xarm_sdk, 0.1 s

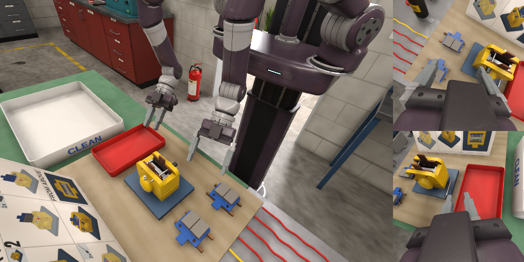R 440 -198 131, 72 30 -62, 38 -92 -1, 28. L 442 71 155, 61 20 -77, 33 -94 2, 94. Base. Camera 751 284 602, -57 -49 -66, -69 72 7
right.set_servo_cartesian([439.6, -197.8, 131.3, -179.5, -51.4, 22.1])
right.set_gripper_position(252)
left.set_servo_cartesian([442.0, 71.2, 154.6, 178.8, -39.6, 19.9])
left.set_gripper_position(850)
base.move(0.0, 0.0, 0.0)

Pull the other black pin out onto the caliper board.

right.set_servo_cartesian([439.7, -197.7, 131.4, -179.6, -51.5, 22.2])
left.set_servo_cartesian([438.8, 17.6, 157.4, 179.7, -49.5, 6.8])
base.move(0.0, -0.2, 0.0)
